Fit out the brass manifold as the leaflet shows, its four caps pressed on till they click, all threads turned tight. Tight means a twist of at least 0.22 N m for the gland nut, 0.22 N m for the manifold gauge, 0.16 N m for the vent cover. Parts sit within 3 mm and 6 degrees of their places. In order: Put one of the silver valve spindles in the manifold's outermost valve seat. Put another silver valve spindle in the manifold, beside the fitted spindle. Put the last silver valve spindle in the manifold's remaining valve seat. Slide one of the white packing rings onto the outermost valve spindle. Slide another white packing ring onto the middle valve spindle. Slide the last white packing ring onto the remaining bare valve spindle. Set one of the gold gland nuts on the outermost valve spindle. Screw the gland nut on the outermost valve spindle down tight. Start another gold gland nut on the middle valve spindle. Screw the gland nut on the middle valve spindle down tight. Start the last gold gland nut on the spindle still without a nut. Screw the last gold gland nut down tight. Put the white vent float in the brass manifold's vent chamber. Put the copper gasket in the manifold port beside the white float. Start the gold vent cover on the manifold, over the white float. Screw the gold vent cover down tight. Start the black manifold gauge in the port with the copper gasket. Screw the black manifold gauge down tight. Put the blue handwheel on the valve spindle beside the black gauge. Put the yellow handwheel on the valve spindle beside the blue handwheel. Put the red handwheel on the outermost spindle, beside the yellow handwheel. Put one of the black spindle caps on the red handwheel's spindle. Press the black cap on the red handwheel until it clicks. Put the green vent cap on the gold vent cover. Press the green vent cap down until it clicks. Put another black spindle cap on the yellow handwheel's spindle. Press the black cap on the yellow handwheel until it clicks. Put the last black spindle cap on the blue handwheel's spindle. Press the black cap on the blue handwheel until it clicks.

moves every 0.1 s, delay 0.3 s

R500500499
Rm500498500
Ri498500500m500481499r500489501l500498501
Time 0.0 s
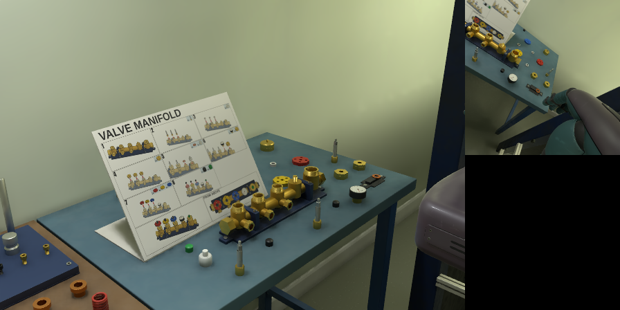C522 R643581511500600500438500579096t515488623i521606624m504606625r487607622l472604602e641469432

Ri496500500m500456485r500458494l502476507
R499499500i495500500m502446462r502437467l506446496
Rm502461457r503452448l507440467
Ri498500500m502484471l505464455
Rl501491467
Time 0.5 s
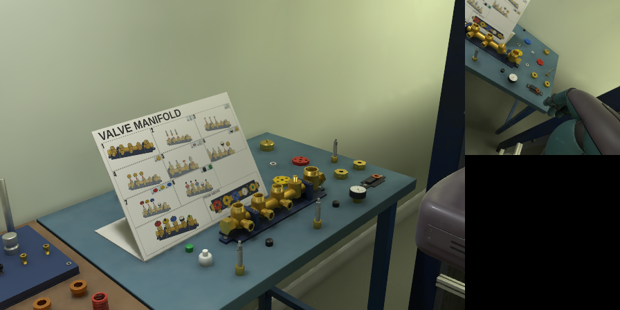C522 R643581511500600500438500579084t515488623i518605624m504570616r487574619l473587608e641469432

Rm500499494l500501486
Rm500500495r500500498l500501496
R500500499r500500496l500501497e495499503
Re488497508
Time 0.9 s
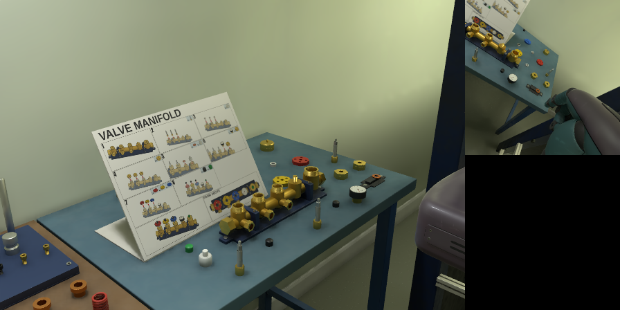C522 R643581511500600500438500579071t515488623i515605624m506543579r490540571l479538566e641469432

Re482496512
Re479496514
Re479496515
Re479497515
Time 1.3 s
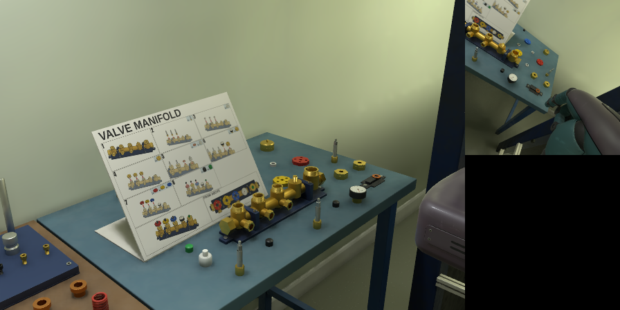C522 R643581511500600500438500579072t515488623i515606624m506543574r490540567l478539560e638468434

Re479498515
Re479499514
Re479500514
Re480500515
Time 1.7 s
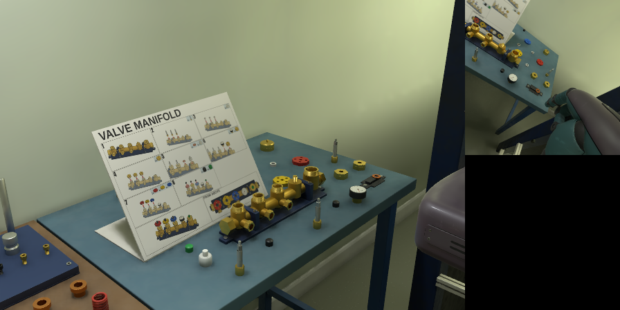C522 R643581511500600500438500579072t515488623i515606624m506543574r490540567l478539560e632467438

Re480501515
Re479502516
Re479503516
Re478504517
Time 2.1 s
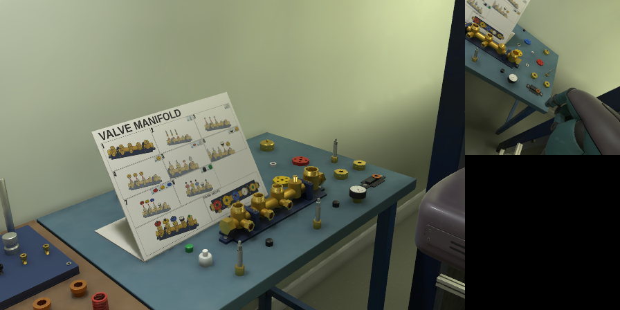C522 R643581511500600500438500579072t515488623i515606624m506543574r490540567l478539560e623467444

Re478505518
R495499497t500510502i500490502e478503512
R485498494499500499500t500512502i500489502
R472497488498499499500t500514501i500486501
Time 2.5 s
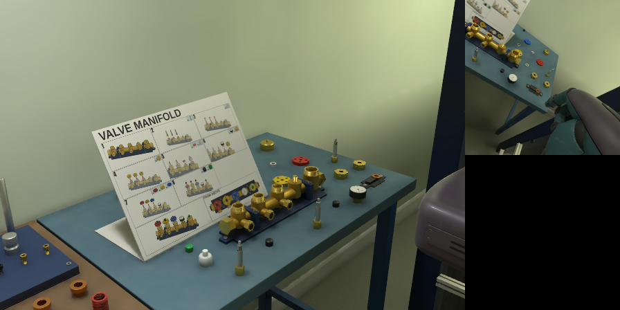C522 R643581511500600500438500579072t515488623i515606624m506543574r490540567l478539560e616468450

R461496483498499499500t500510500i500489500
R452495480497499499500t500508499i500490499
R444494477497498498500t500509499i500490499
R439493476496498498500t500510500i500488500
